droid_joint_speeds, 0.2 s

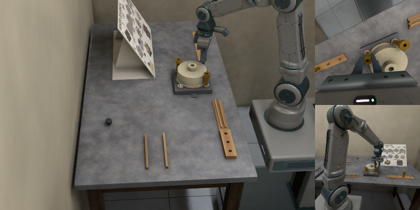R joints 34 8 -5 115 1 57 159, 375 -250 95, -1 0 -100, 32 95 0, 25. Torso joints 410. Base. Camera 657 1277 1161, -4 -75 -66, -100 5 0

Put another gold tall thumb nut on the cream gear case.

[0.01, 0.00, 0.02, 0.00, 0.00, 0.00, -0.20, 0.67, 0.000, 0.000, 0.000, 0.00]
